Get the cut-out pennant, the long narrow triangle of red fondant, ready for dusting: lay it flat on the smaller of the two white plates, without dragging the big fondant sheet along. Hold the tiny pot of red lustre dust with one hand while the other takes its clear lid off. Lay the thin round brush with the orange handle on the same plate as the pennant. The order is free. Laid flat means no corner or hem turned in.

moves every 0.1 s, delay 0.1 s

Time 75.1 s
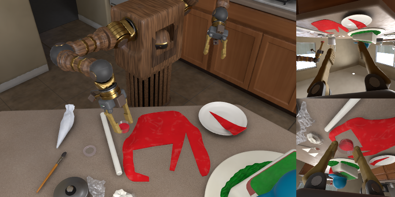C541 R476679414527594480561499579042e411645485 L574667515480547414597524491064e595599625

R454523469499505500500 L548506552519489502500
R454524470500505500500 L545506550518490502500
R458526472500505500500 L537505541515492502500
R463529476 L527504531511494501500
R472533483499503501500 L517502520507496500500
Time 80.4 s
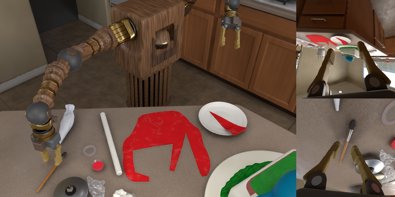C541 R414704399498600494595500468031e419647480 L594670537491568428595527514064e590595647

R500516506
R500514506
R500512506
R499508507
R499503507500500500486
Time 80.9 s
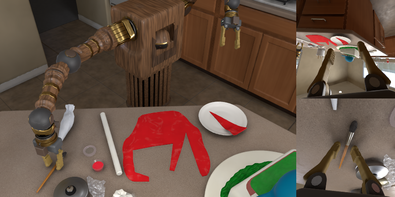C541 R414711398498600493595500468029e418650480 L594670537491568428595527514064e590595647

R499501507
hold
hold
R500500506499500500492
hold
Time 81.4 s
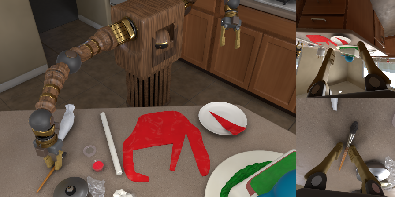C541 R413712399498600493595500468016e418650480 L594670537491568428595527514064e590595646

hold
R499500506500500500497
hold
hold
hold
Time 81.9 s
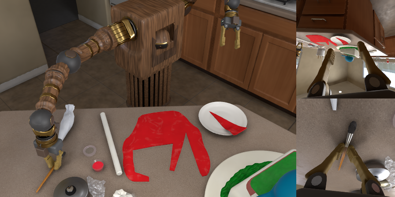C541 R414712399498600493595500468007e418650480 L594670537491568428595527514064e590595646

hold
R499495506
R499487506
R500478508
R501471511e503493500
R501468514500500500507
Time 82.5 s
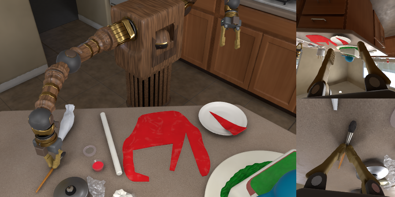C541 R414709399498600493595500468000e418649480 L594670537491568428595527514064e590595646

R502468515
R501477513
R500486510
hold
hold
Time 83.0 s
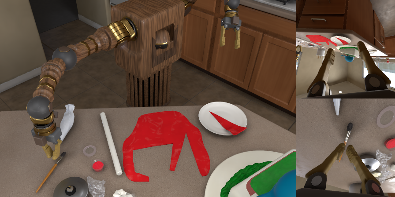C541 R415700401498600493595500468005e413648483 L594670537491568428595527514064e590595647

hold
R496508501497500501516 L499500502
R494517497494501502525
R493524495493501503500
R494524495494501502500
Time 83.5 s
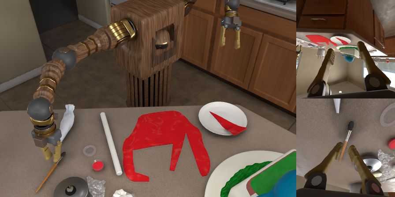C541 R414703400497599490595500468025e413649483 L595670537491568428595527514064e590595647

R496521499
R497518502497500501500
R498512504
R498506506499500500486
hold
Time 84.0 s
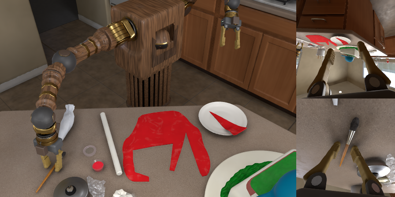C541 R413711397495599485595500467030e412651483 L594670537491568428595527514064e590595647

R499500506
hold
R499499506500500500492
hold
hold
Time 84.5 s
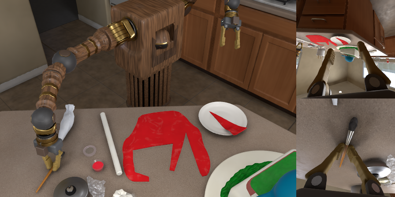C541 R413712397495599485595500467007e412652483 L594670537491568428595527514064e590595647

hold
R500499510502500499500
R503499517506500498500
R506499526510500496500
R508499533512500496500
R507500532511500496500
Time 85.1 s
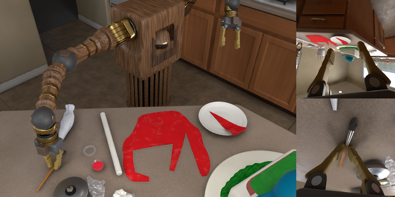C541 R414712400497599490595500468008e413651483 L595670537491568428595527514064e590595647

R505500525
R502500517504500498504
hold
hold
hold
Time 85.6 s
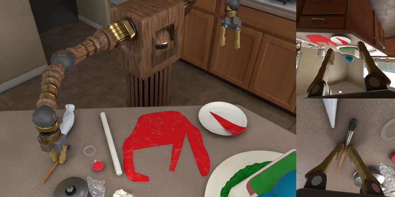C541 R416712406500600499595500468011e411652484 L595670537491568428595527514064e590595647

hold
hold
R498500507500501500496
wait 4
R498499507500500500500
hold
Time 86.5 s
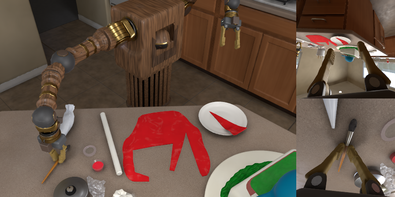C541 R416712406500600500594500467007e410653484 L595670537491568428595527514064e590595647

hold
R498499506500500500497
hold
R498495506
R498487506
R499478506
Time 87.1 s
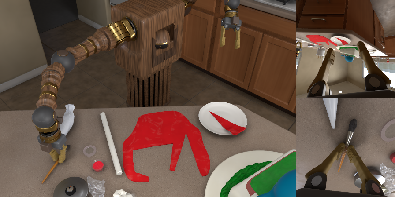C541 R416712406500600500595500467007e411652484 L595670537491568428595527514064e590595647

R499471506
R499470507
R499471506
R498477507
hold
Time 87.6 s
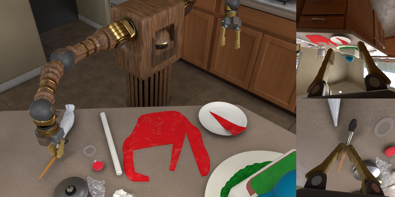C541 R416703406500600500595500467007e411650485 L594670537491568428595527514064e590595647

R498492507
hold
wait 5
R499498507
hold
hold
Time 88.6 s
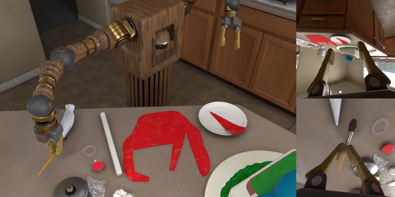C541 R416700406500600500595500467007e411649485 L594670537491568428595527514064e590595647

hold
R498484507
R501469507
R511458511500497500500
R524458515500494500500e511484495
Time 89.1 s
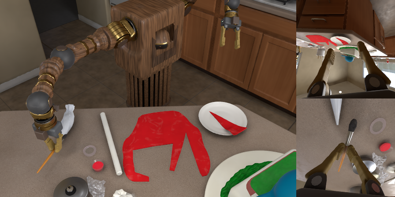C541 R417693407500600500595500468007e411647485 L594670537491568428595527514064e590595647

R541470521500490500500
R553483526500487500500
R562493529500485500500
R566499530500484500500
R568501530501484499500
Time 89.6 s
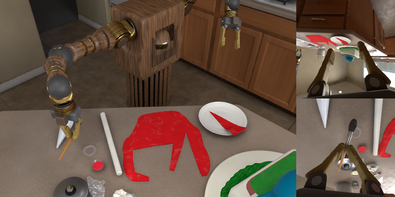C541 R437686414499600499599501484007e409648486 L594670537491568428595527514064e590595647

R568503530501484499500
R569503530501484499500
R569503530501484499500
R569504530501484499500
R569504529501484499500
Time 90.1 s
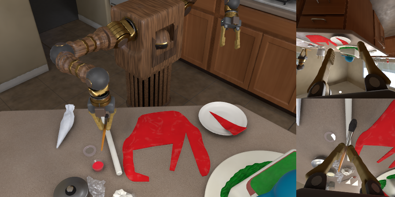C541 R465687424499600498600501506007e413643484 L594670537491568428595527514064e590595647

R569504529501484499500e546468483
R570504529501484499500e552470482
R570503529501484499500e557472482
R570504529501483499500e561474483
R570503529501483499500e565477484
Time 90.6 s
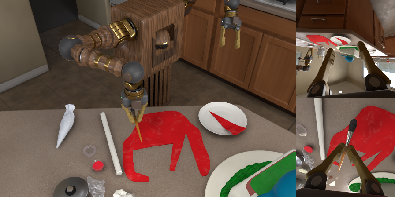C541 R489688434499600499597501525007e423635481 L594670537491568428595527514064e590595647

R570504528501484499500
R571503528501484499500
R571504528500484499500
R571503528500484498500
R571503528500484498500e577497496
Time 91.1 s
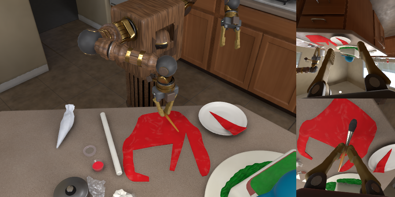C541 R520689445499600499588501548007e447625478 L595670537491568428595527514064e590595647

R571503528501484499500e579504498
R571504528501484499500
R570504529500484499500
R570504529500483499500
R569504529500483499500
